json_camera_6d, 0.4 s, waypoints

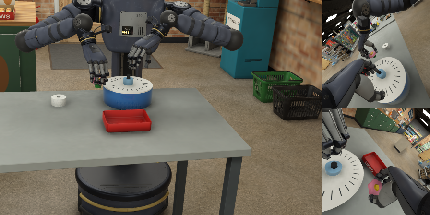R -238 -107 1731, -7 92 38, 58 35 -73, 43, tips 16 19 124, 21 76 125, 4 77 126, -12 69 122, -28 71 109. L -90 -171 1835, -16 94 31, 77 -8 64, 62, tips 15 -8 124, 21 -86 125, 4 -84 125, -12 -86 122, -27 -88 109. Base. Camera 692, 7 -92 -38
{"right": {"position": [-0.238, -0.107, 1.731], "rotation": [0.811, -0.172, 0.559, 0.581, 0.350, -0.735], "gripper": 0.043, "thumb": [0.016, 0.019, 0.124], "index": [0.021, 0.076, 0.125], "middle": [0.004, 0.077, 0.126], "ring": [-0.012, 0.069, 0.122], "little": [-0.028, 0.071, 0.109]}, "left": {"position": [-0.090, -0.171, 1.835], "rotation": [-0.623, -0.339, 0.705, 0.766, -0.082, 0.637], "gripper": 0.062, "thumb": [0.015, -0.008, 0.124], "index": [0.021, -0.086, 0.125], "middle": [0.004, -0.084, 0.125], "ring": [-0.012, -0.086, 0.122], "little": [-0.027, -0.088, 0.109]}, "base": [0.000, 0.000, 0.000]}

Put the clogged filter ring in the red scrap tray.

{"right": {"position": [-0.278, -0.052, 1.722], "rotation": [0.818, -0.167, 0.551, 0.571, 0.352, -0.741], "gripper": 0.028, "thumb": [0.019, 0.060, 0.109], "index": [0.020, 0.051, 0.119], "middle": [0.005, 0.062, 0.122], "ring": [-0.012, 0.070, 0.122], "little": [-0.028, 0.072, 0.109]}, "left": {"position": [-0.128, -0.165, 1.802], "rotation": [-0.622, -0.339, 0.705, 0.779, -0.179, 0.601], "gripper": 0.062, "thumb": [0.015, -0.008, 0.124], "index": [0.021, -0.086, 0.125], "middle": [0.004, -0.085, 0.125], "ring": [-0.012, -0.086, 0.122], "little": [-0.027, -0.088, 0.109]}, "base": [0.000, 0.000, 0.000]}
